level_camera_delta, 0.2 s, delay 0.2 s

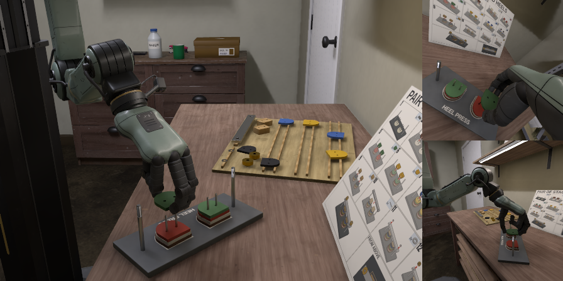R -85 352 660, 0 100 1, 67 0 -74, 48, tips 19 22 149, 31 88 150, 8 88 150, -14 52 67. Base. Camera 452, -1 35 94, 100 2 0

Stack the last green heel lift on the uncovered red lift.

R500511499499500500485t501510498i500495499m500496499r500499500 B500500500
